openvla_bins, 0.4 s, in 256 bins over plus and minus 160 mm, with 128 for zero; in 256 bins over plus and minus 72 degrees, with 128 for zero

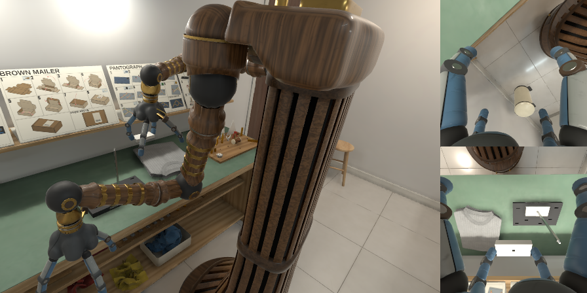R -312 -34 1095, -17 85 51, -99 -14 -10, 194, tips 0 -141 158, 140 0 161, 2 72 179, -73 -2 179. L -430 382 768, -10 89 44, 56 -32 77, 195, tips 0 110 179, 110 0 179, 0 -110 179, -110 0 179. Base. Camera 791, 10 -89 -45

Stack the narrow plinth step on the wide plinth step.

80 140 78 128 127 127 234 128 128 128 128 128 128 128 128 128 128 128 128 128 128 128 128 128 128 255 128 128 128 128 128 128 128 128 128 128 128 128 128 128 128
